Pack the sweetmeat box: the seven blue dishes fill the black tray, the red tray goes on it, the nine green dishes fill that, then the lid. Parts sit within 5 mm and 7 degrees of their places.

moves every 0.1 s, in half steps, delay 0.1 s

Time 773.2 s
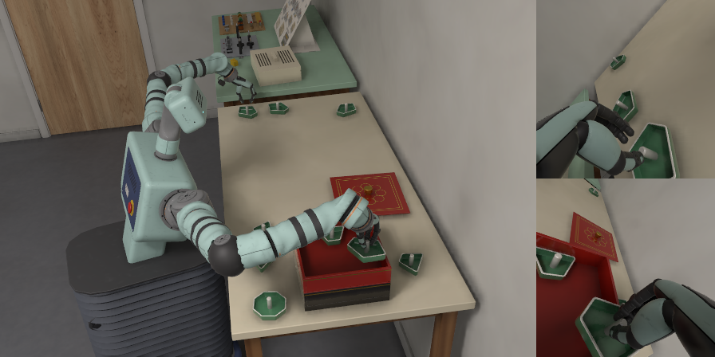C536 R542741504500600500567500574005t512528604i518545606m503546606e459711466 L456767765500600500401500487021t512478604i518443605m504444606e379718715

hold
R498498499502504499500
R499502498503508497500
R499506498505508496500
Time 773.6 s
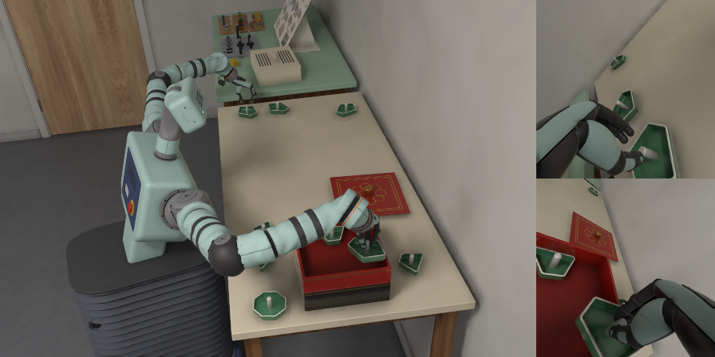C536 R542742504500600501568500573005t513528605i518545606m503546605e459711466 L456767765500600500401500487021t512478604i518443605m504444606e379718715

R498510499505508496500
R498524499504506499500
R498540499
R501548498
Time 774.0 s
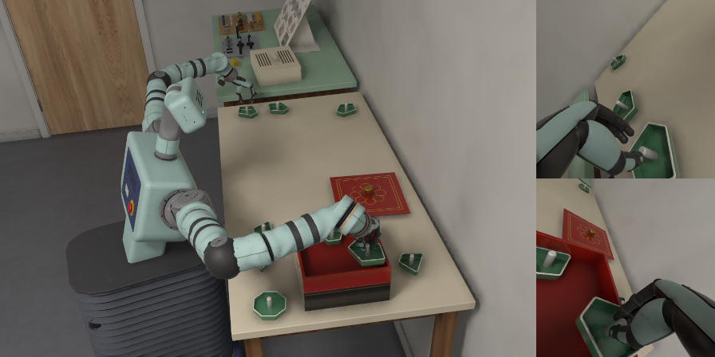C536 R542745504502600504572496569005t513528605i518546606m503546605e457711465 L456767765500600500401500487021t512478604i518443605m504444606e379718715

R501546496
R502536493
R504524493
R503510495
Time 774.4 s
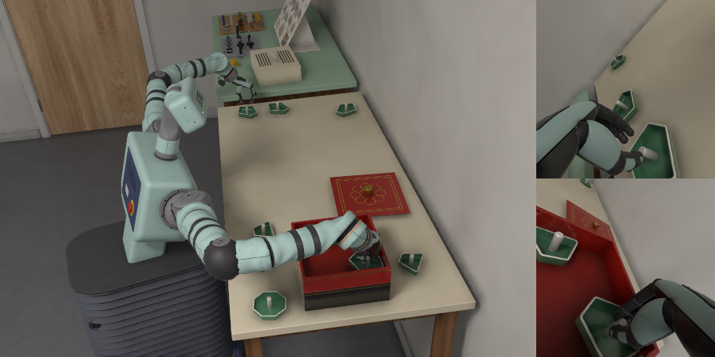C536 R543756504502600504572496569005t513528605i518546606m503546605e457712465 L456767765500600500401500487021t512478604i518443605m504444606e379718715

hold
hold
hold
Rt501505499i499495498m500499499 L499508496
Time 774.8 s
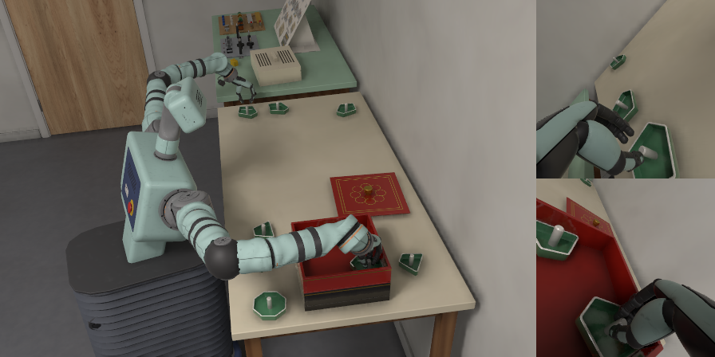C536 R544757503502600504572496569005t513528605i518545606m503546605e457712465 L456768765500600500401500487021t512478604i518443605m504444606e379718715

Rt500502500i500498500 L496520495499502498500
Rt500499500i500501500m500501500 L497526497
Rt500499500i500501500m500502500 L498528499t500497500i500503500m500504500
Rt500498499i500502499m500502500 L499520498t500495500i500505500m500506500
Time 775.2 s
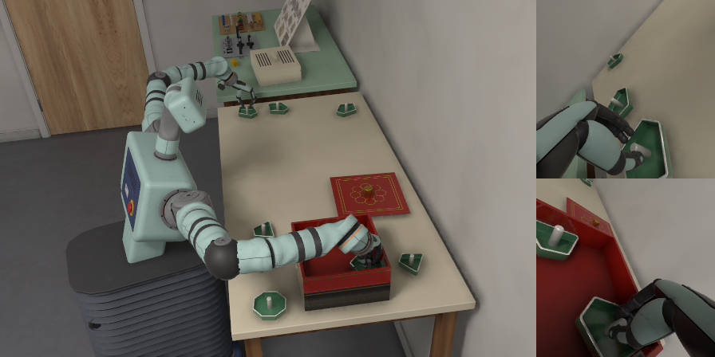C536 R544757503502600504572496569007t513527605i518546606m503546605e457712465 L456773765500600500401500488021t512478604i518443605m504444606e379719715

Rt500498500i500503500m500503500 L499512498i500505500m500506499
Rt500494499i500508499m500507500 Lt500496500i500506500m500506499
R498496501t500496500i500509500m500507500 Lt500496500i500506500m500506500
R498496501t500498500i500506500 Lt500501500i500506500
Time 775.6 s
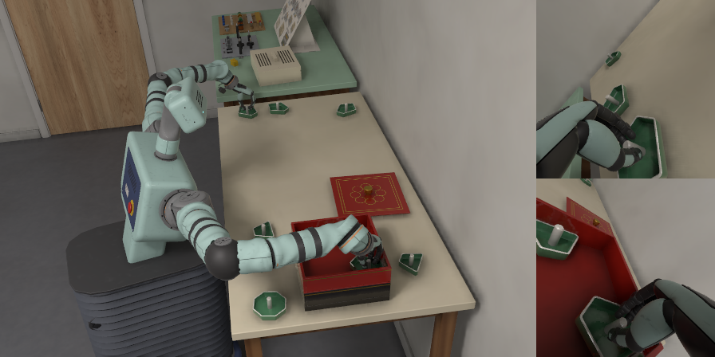C536 R544757503502600504572496569016t513523604i518552605m503551605e457712465 L456775765500600500401500488010t512473604i518450606m504451605e379720716

Rt500501500i500502500 Li500506500m500499500
Rt500502500 Lt500498500m500502499
Lt501493498i500503498m500503498
Lt501492498
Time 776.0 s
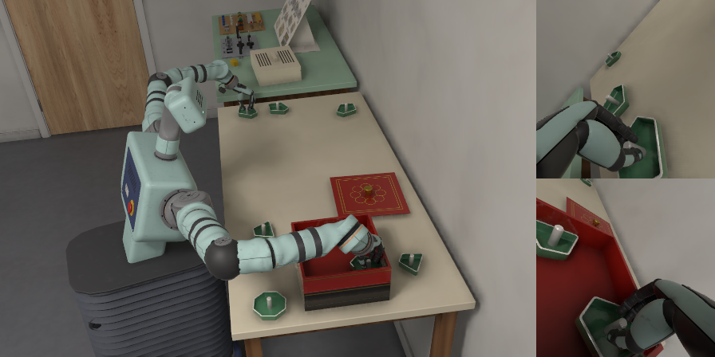C536 R544757503502600504572496569020t513523604i518555605m503555605e457712465 L456775765500600500401500488007t513473605i518455606m504452606e379720716

Lt500494498m500503499
Lt500495499m500504499
hold
R498494499 L498494499
R498480499 L498478499
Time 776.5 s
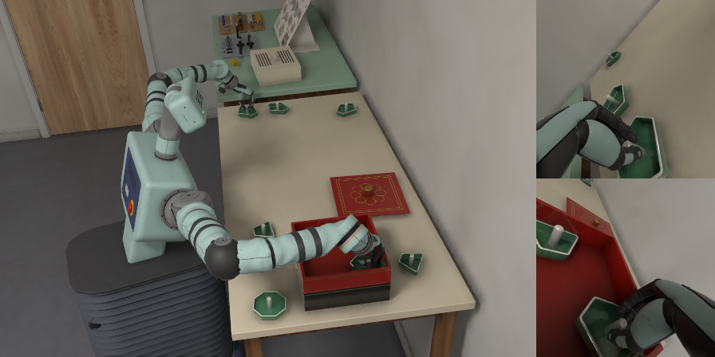C536 R544757503502600504572496569019t513523604i518555605m503555605e457712465 L456775765500600500401500488005t513472604i518456604m503453606e379720716

R498464501t500499500i500501500m500502500 L498462494
R493452506502498499500 L505454480502502499500
R486448515502494499500 L516454462501504502500
R468460534499484498500t500499500 L532458437500508500500t499494498m500505498
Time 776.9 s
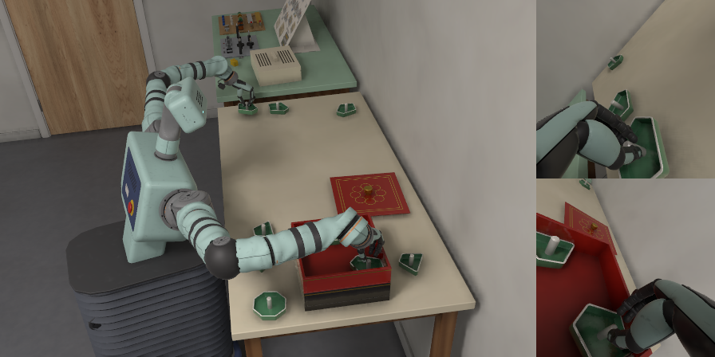C536 R544752504502600504572496569020t513523604i518556605m503556605e457711465 L456771764500600500401500488005t513472605i518456604m503453606e378717715

R452476556498474501500 L541464417500512500500t499493498i499502500
R439484570498470501500 L544468408500514500500
R433486578500466500500 L545470406498516501500
R430486581501464502500 L547470405498516499500m501505497
